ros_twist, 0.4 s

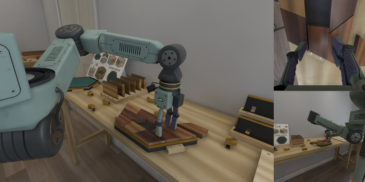R 577 -116 65, 0 0 -100, 99 -10 0, 60. Camera 176 -309 377, 72 58 -38, 63 -78 2

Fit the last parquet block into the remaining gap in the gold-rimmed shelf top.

twist: {linear: {x: 0.181, y: -0.087, z: 0.017}, angular: {x: 0.00, y: 0.00, z: 0.08}}
gripper: {position: 0.060}
